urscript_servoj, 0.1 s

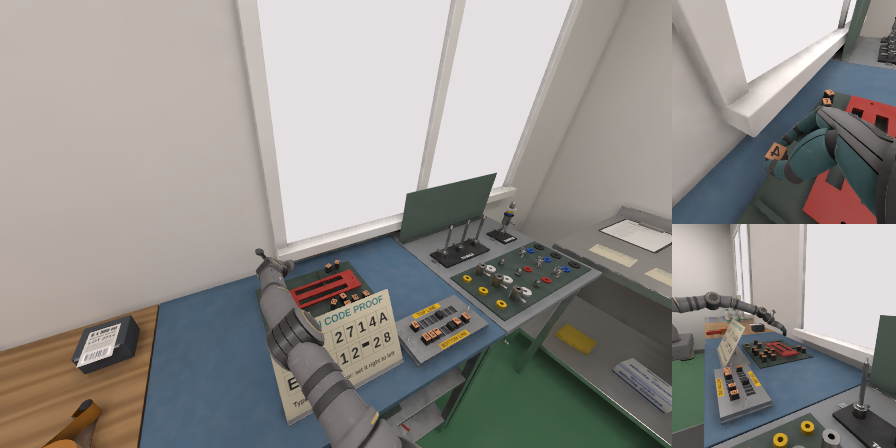R joints -17 74 -33 43 -6 31 118, 767 -12 94, 65 24 -72, 20 -97 -14, 9, tips 13 23 104, 13 53 105, 5 38 53. Torso joints 586. Base. Head -26 31. Camera 21 119 742, 77 -38 -52, -45 -90 0
servoj([-0.2978, 1.2844, -0.5761, 0.7435, -0.1020, 0.5370, 2.0569])
rq_move(226)
set_thumb([0.013, 0.023, 0.104])
set_index([0.013, 0.053, 0.105])
set_middle([0.005, 0.038, 0.053])
set_torso([0.586])
set_base([0.000, 0.000, 0.0000])
set_head([-0.4615, 0.5458])

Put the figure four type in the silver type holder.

servoj([-0.2949, 1.2833, -0.5742, 0.7449, -0.1011, 0.5343, 2.0542])
rq_move(255)
set_thumb([0.014, 0.038, 0.099])
set_index([0.016, 0.038, 0.100])
set_base([0.000, -0.007, 0.0000])
